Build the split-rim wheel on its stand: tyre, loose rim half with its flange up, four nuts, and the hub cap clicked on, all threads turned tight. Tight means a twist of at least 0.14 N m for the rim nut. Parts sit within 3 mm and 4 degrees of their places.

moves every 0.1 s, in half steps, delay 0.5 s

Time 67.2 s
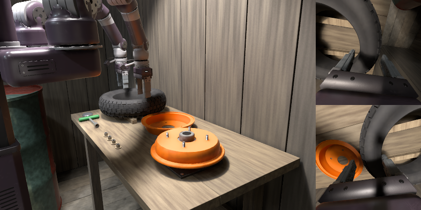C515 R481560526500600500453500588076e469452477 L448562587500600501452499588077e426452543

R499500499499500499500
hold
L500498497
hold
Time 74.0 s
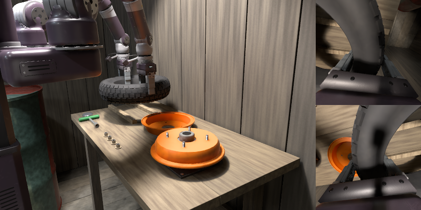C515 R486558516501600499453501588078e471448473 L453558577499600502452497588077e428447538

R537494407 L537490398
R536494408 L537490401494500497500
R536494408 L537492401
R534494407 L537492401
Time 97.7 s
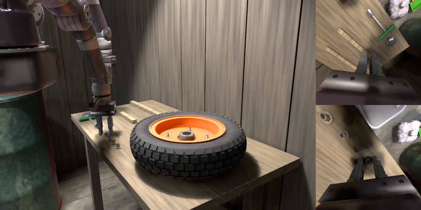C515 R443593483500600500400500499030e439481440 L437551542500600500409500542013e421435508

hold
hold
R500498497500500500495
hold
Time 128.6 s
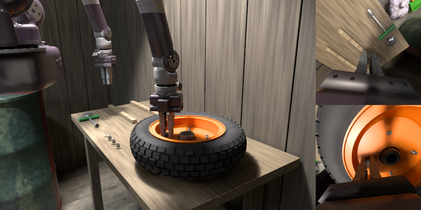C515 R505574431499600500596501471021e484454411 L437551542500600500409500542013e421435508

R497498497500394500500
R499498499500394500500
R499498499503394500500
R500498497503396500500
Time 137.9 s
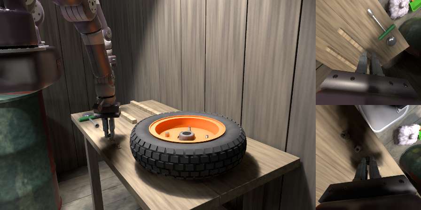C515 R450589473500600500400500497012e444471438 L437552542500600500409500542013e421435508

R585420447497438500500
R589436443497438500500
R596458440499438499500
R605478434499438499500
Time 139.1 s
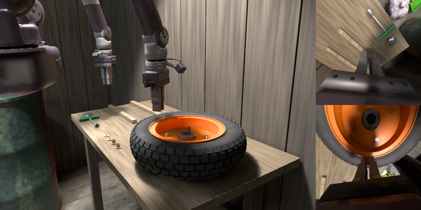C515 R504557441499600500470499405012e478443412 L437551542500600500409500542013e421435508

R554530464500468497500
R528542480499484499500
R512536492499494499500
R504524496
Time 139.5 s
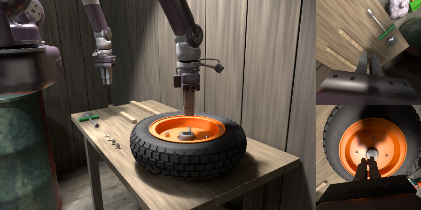C515 R527558427499600500513500401012e490448403 L437551542500600500409500542013e421435508

R500512497
R497506497
hold
hold
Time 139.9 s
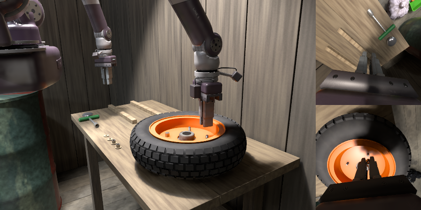C515 R535565423500600499528499404012e495456400 L437551542500600500409500542013e421435508

hold
R499504499
R500510500
R500516500
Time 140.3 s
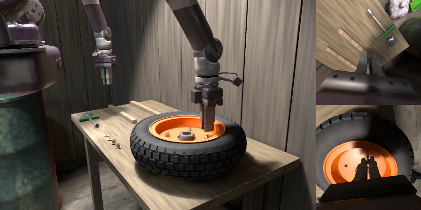C515 R535568423500600499528499404012e496458400 L436551542500600500409500542013e421435508

R499516499
R500514497
R500510497
R499506499
hold
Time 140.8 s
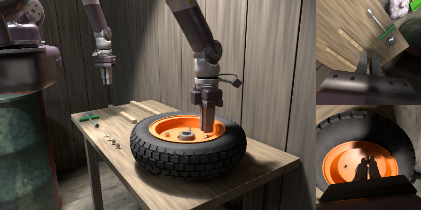C515 R535569423500600499528499404012e496460401 L437551542500600500409500542013e421435508

hold
hold
R500502497
R500506497501508499500
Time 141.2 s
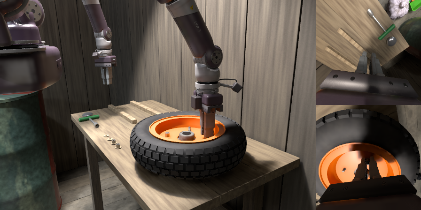C515 R535572423500600499528499404012e496462401 L437551542500600500409500542013e421435508

R500504497501548499500
R499500499500592500500
R500500497500616500500
R499500496501618499500
R499500496500620497500
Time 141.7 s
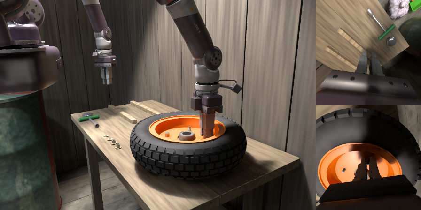C515 R535573423500600499527499404012e497463401 L436551542500600500409500542013e421435508

R499500496499620499500
R499500496500620500500
R499500496501620499500
R497500494500618500500
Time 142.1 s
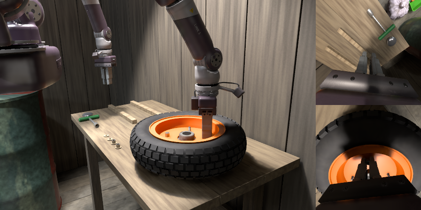C515 R535573423500600500461500408012e497463401 L436551542500600500409500542013e421435508

R496500496500618500500
R496500496500618500500
R496500496500620500500
R496500496501620499500
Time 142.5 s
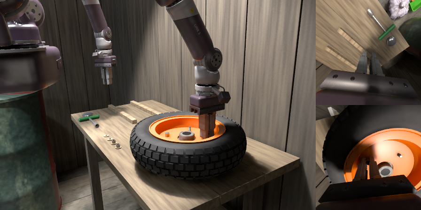C515 R535574423500600500408500461012e497463401 L437552542500600500409500542013e421435508

R496500496500618497500
R496500496500618500500
R494500497500620500500
R494500497500620500500
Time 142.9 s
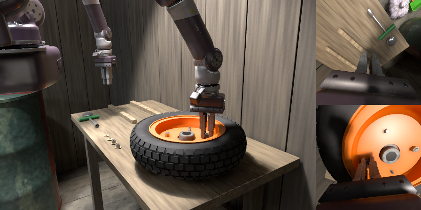C515 R535574423500600500417500556012e497464401 L437552542500600500409500542013e421435508

R494500497500620500500
R494500497501618499500
R496500498501618499500
R496500498500618500500
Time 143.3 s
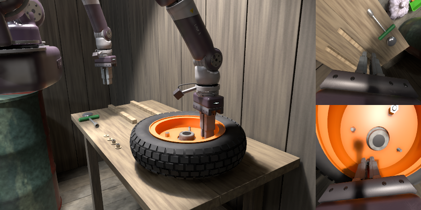C515 R536574423501600500490500600012e497463401 L437551542500600500409500542013e421435508

R496500498501620499500
R496500498501620499500
R496500498501620499500
R497500500501620499500
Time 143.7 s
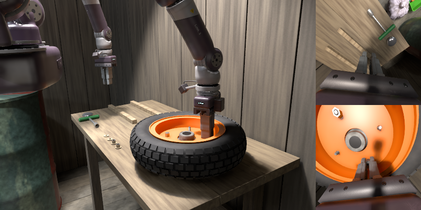C515 R536574423501600500563500578012e496463401 L437551542500600500409500542013e421435508

R497500500501612499500
R499498499501578499500
R499500499500540500510
R499498499500514500508
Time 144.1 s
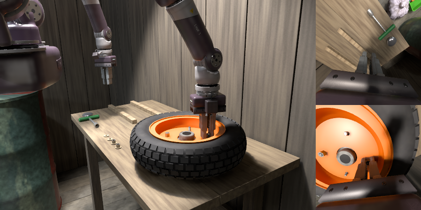C515 R535574423500600500599500490012e496464401 L437551542500600500409500542013e421435508

R499498499
R499498499501500499500
R499498499501492499500
R500498497500452500500
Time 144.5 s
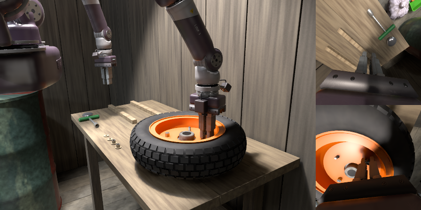C515 R535574423500600500573500432012e496464401 L437551542500600500409500542013e421435508

R499498496499408501500
R499498499500386500500
R499498499500382500500
R497498497499382501500
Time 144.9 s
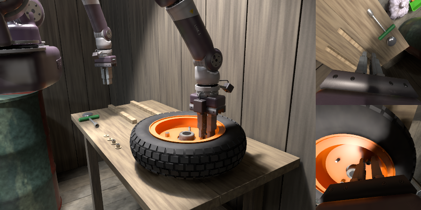C515 R535574423500600500569500427020e496464401 L437551542500600500409500542013e421435508

R497498497500384503500
R499498499501382501500
R500498497501382501500
R500498497499382501500
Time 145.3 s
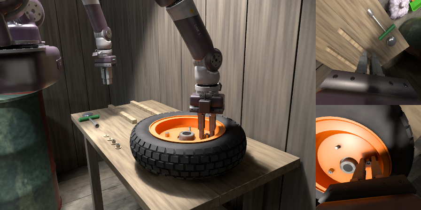C515 R535574423501600500597499475020e496464401 L437551542500600500409500542013e421435508

R500498497499382501500
R499498499500382500500
R499498499501384501500
R497498497501384501500
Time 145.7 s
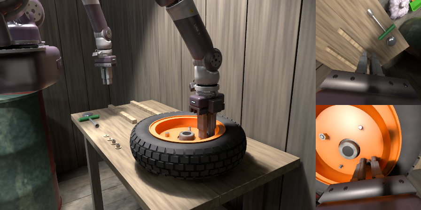C515 R535574423500600500582500558020e496463401 L437551542500600500409500542013e421435508

R499498496500382500500
R500498497500382500500
R499498499499382501500
R499498499499382501500
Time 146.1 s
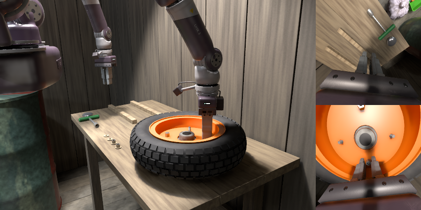C515 R535574423501600500508500600020e496463401 L437551542500600500409500542013e421435508

R499498499500382500500
R500498497500382500500
R500498497500382500500
R499498499500382500500
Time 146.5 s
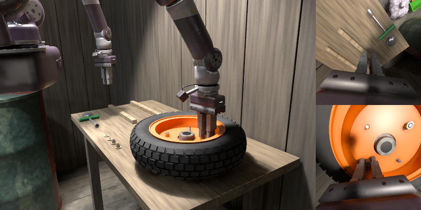C515 R535573423500600500422500562020e497463401 L437551542500600500409500542013e421435508

R497498497500382500500
R497498497499382501500
R500498497499390501487
R500498497500430500500
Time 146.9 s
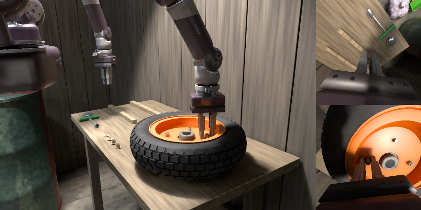C515 R535573423500600500400500491020e497463401 L437551542500600500409500542013e421435508

hold
R497498497500496500500
R497498497500508500500
R497498497500550500500
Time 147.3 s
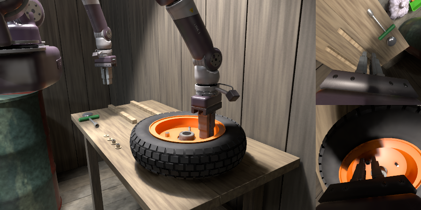C515 R535573423500600499452499412020e497463401 L437551542500600500409500542013e421435508

R497498497501596499500
R497498497501618499500
R499498496500620500500
R499498496500620500500
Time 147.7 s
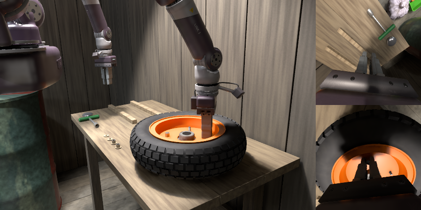C515 R535573423500600499471500404012e496463401 L437551542500600500409500542013e421435508

R497498497501622499500
R497498497501620499500
R496498496500620500500
R496498496500620500500
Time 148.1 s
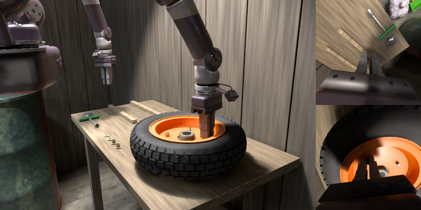C515 R535573423501600500423500436012e496463401 L437552542500600500409500542013e421435508

R496498496500620500500
R496498496500622500500
R496498496501622499500
R496498496501620499500
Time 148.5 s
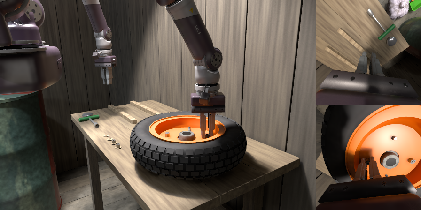C515 R535573423501600500402501519012e496463401 L437551542500600500409500542013e421435508

R496498496500620500500
R494498497500620500500
R496498498500622500500
R496498498500620500500
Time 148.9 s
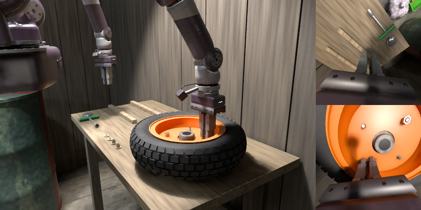C515 R535573423500600500454500589012e497463401 L437552542500600500409500542013e421435508

R496498498501620499500
R496498498501622499500
R496498498501622499500
R496498498501620499500
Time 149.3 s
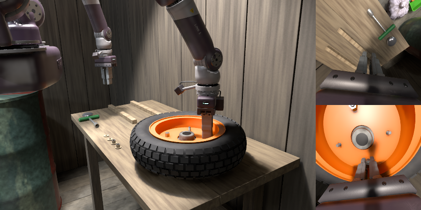C515 R535573423501600500540500592012e496463401 L437551542500600500409500542013e421435508

R497498497501612499500
R497498497500570500500
R497498497500528500500
hold
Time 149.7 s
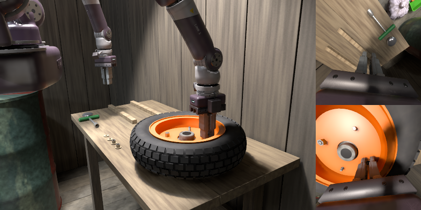C515 R535574423500600500599500515012e496463401 L437551542500600500409500542013e421435508

hold
R497498497500498500510
R497498497500498500508
R499498499500492500500
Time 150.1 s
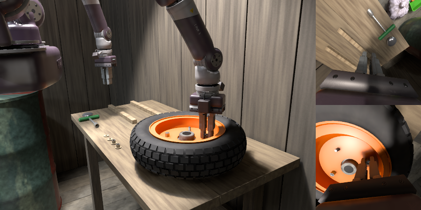C515 R535574423500600500589500454012e496463401 L437551542500600500409500542013e421435508

R500498500500452500500
R500498500500408500500
R500498497500386500500
R499498496500382500500
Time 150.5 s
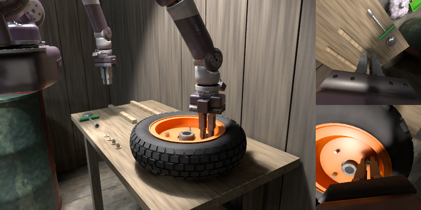C515 R535574423500600500588500452022e496463401 L437551542500600500409500542013e421435508

R497498497500382503500
R499498499500382503500
R500498497500382500500
R500498497500382500500
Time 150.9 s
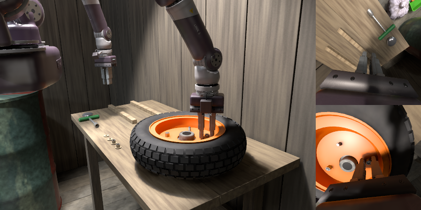C515 R535574423500600500599500484020e496463401 L437551542500600500409500542013e421435508

R499498499499384501500
R499500499499384501500
R499500499501382501500
R499498499501382501500
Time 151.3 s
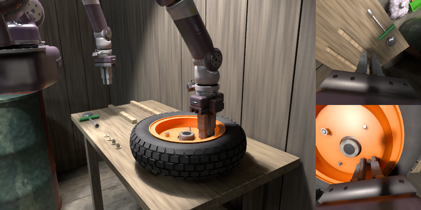C515 R535573423500600500576500566020e496463401 L436551542500600500409500542013e421435508

R500498497500382500500
R499498496499382501500
R497498497499384501500
R499498499500382500500
